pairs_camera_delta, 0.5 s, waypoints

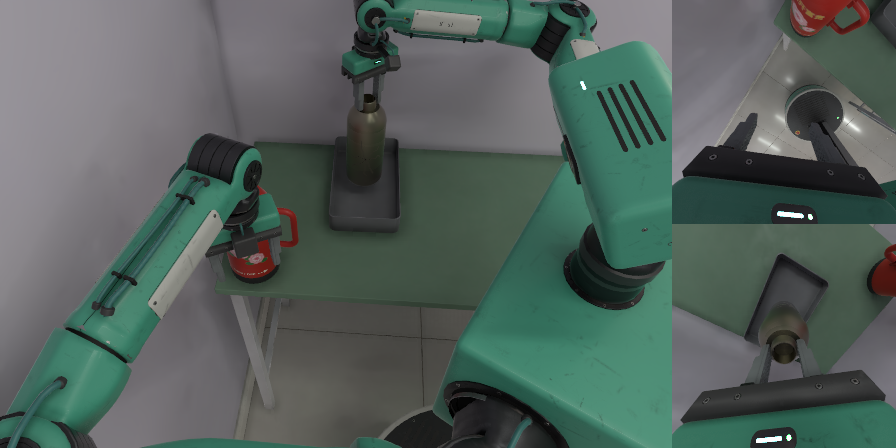R 70 -270 1108, 0 64 77, -83 43 -36, 37. L -137 63 790, 1 64 77, 93 -28 23, 77. Base. Camera 957, -1 -64 -77

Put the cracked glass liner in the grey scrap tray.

R: position x=+0 y=+28 z=+34 rotation rx=-0.1 ry=+0.1 rz=-0.1 grip=-7 | L: position x=+0 y=+0 z=+0 | base forward=+0 left=+0 turn_left=+0.0
